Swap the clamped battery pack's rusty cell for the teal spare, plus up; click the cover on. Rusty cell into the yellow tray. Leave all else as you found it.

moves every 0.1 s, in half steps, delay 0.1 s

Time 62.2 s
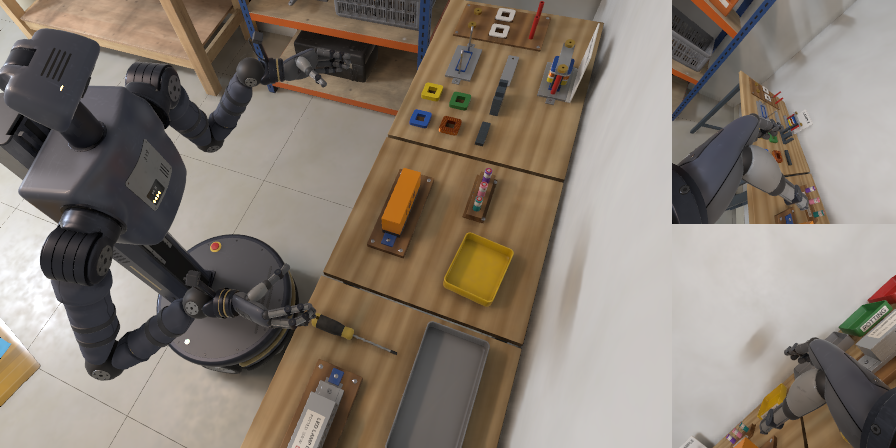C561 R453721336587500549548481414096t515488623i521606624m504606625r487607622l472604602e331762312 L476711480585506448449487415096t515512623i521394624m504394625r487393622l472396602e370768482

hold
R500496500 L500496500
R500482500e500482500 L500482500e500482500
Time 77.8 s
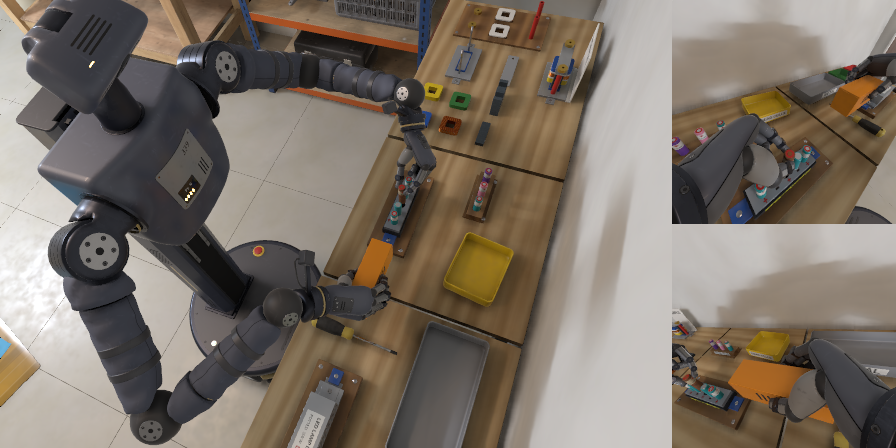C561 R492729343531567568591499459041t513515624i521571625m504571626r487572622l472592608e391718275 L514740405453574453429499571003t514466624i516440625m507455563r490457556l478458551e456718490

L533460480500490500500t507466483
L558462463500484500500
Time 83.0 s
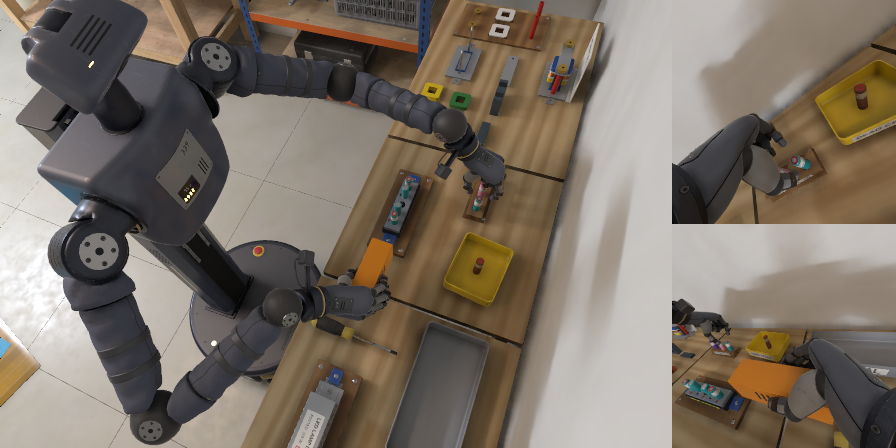C561 R492729343531567568591499459041t515515624i521571625m504571626r487571622l472592608e391718275 L561746401499600500409499540025t515481624i515426626m507456574r490460566l478460559e481707465

L497520501t500496501i500506500
L497538501
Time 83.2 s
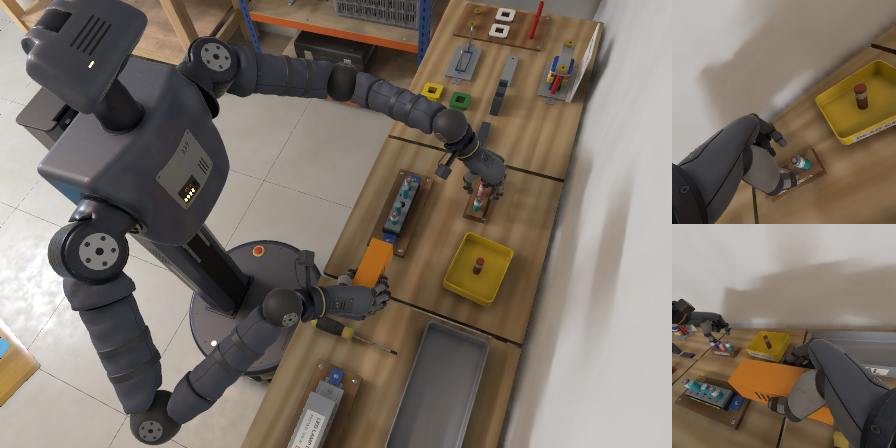C561 R492729343531567568591499459041t515515624i521571625m504571626r487571622l472592608e391718275 L561746401500600500409499540025t515481624i515426626m507456574r490460566l478460559e481707465

L498542499t500495500i500506500
Rt503550480r500492498l502500500 L500536500499500497500t500494500i500506500
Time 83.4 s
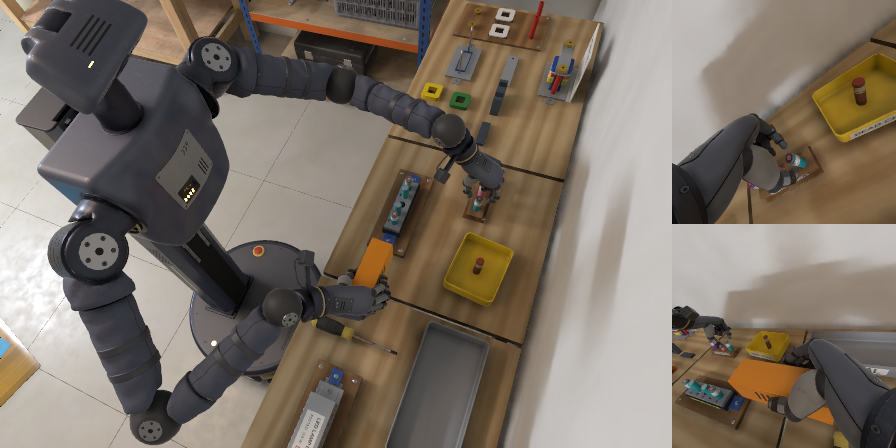C561 R492729343531567568591499459041t515515624i521571625m504571626r487571622l472592608e391719275 L561751401499600500409499540019t516478625i515431626m507456574r490460566l478460559e480709465

L500520500t500494500i500506500
L499506502500500500500t499495500i500507500
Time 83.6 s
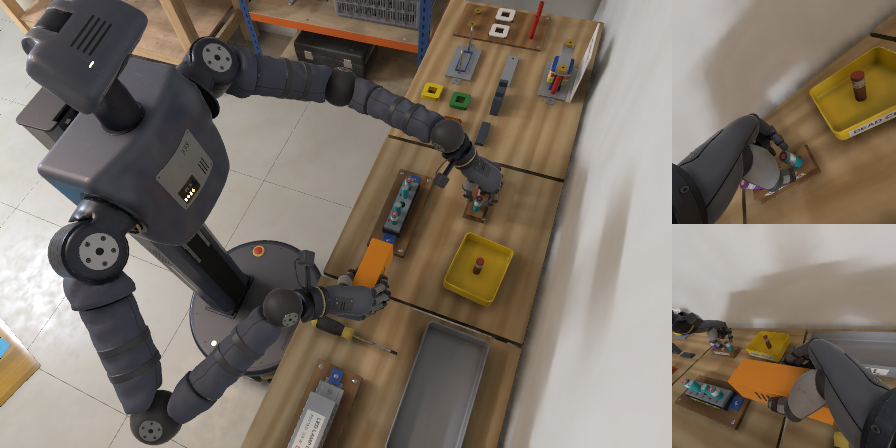C561 R492729343531567568591499459041t515515624i521571625m504571626r487571622l473592608e391718275 L561755401500600500409500541014t516474625i515434626m507456574r490460566l478460559e479710464

Lt499495500i500507500
Lt500495500i501507500
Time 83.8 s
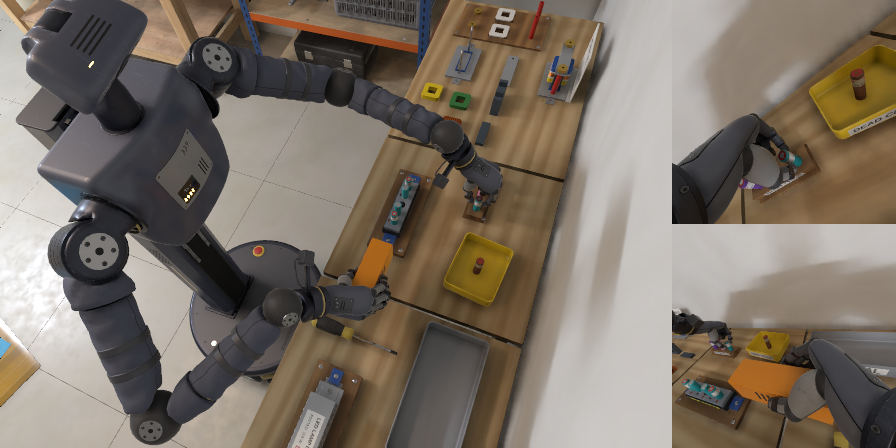C561 R492729343531567568591499459041t515515624i521571625m504571626r487571622l473592608e391718275 L561755401500600500409500541008t515471625i515439626m507456574r490460566l478460559e479711464

Lt500499499i500503499
Lt502486495i503515494m500500499r500500499l500500499
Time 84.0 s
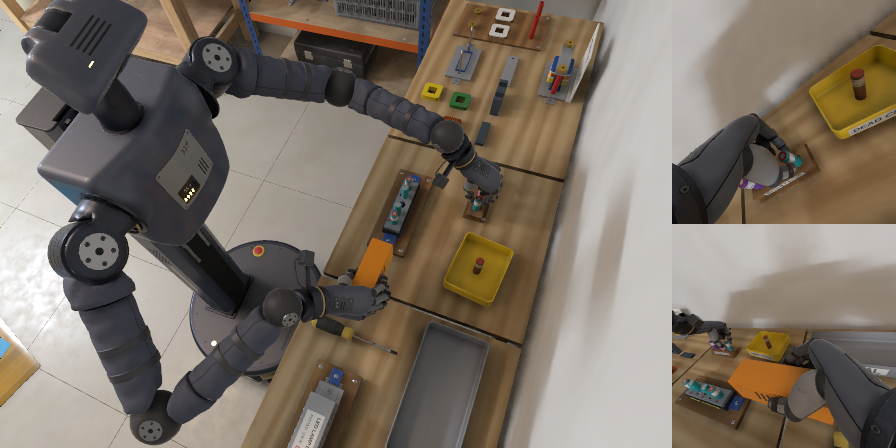C561 R492729343531567568591499459041t515515624i521571625m504571626r487571622l473592608e391718275 L561755401500600500409500541007t515470625i516440627m507456574r490460566l478460559e479711464

Lt503472489i505526487m500500497r500500497l500500498
Lt505463483i507534481l501500497
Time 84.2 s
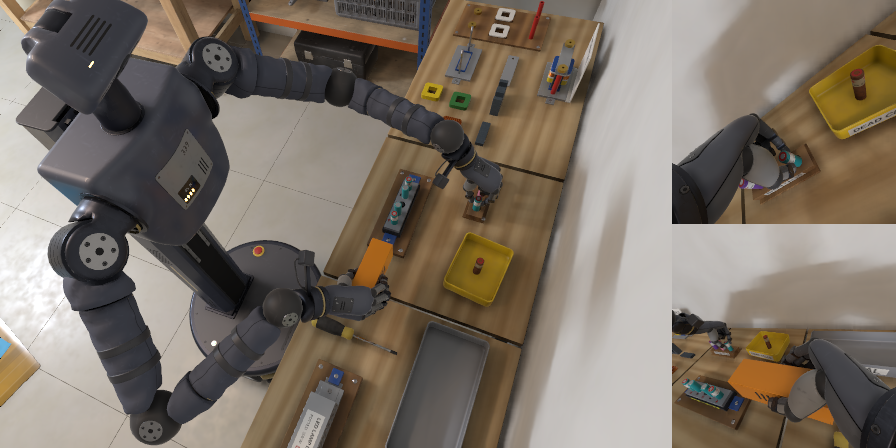C561 R492729343531567568591499459041t515515624i521571625m504571626r487571622l473592608e391718275 L561755401500600500409500541005t515469624i516442625m507456573r490460565l478460558e479711464

Rr501492498l499500500 Lm500500497r500500497
Lm500500497r500500497l501499498
